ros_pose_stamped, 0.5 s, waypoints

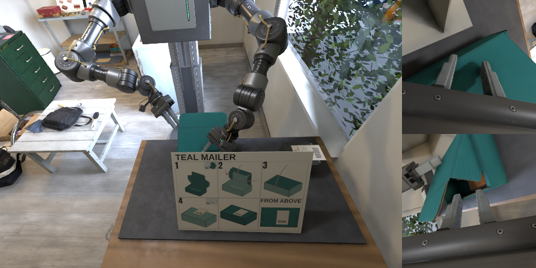R 520 5 154, 52 57 -64, -13 -68 -72, 24. L 674 148 113, 18 -60 -78, -61 -69 39, 40. Base. Camera 1108 172 731, -67 -7 -74, -2 100 -7
right_pose: {position: {x: 0.5197, y: 0.0050, z: 0.1535}, orientation: {x: -0.890, y: 0.164, z: -0.224, w: 0.362}}
right_gripper: {position: 0.0243}
left_pose: {position: {x: 0.6740, y: 0.1482, z: 0.1134}, orientation: {x: 0.901, y: -0.283, z: 0.186, w: 0.273}}
left_gripper: {position: 0.0402}
base: {forward: 0.0000, left: 0.0000, turn_left: 0.000}

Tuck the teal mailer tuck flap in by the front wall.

right_pose: {position: {x: 0.5146, y: -0.0006, z: 0.1645}, orientation: {x: -0.841, y: 0.207, z: -0.089, w: 0.491}}
left_pose: {position: {x: 0.6715, y: 0.1490, z: 0.1093}, orientation: {x: 0.902, y: -0.285, z: 0.181, w: 0.270}}
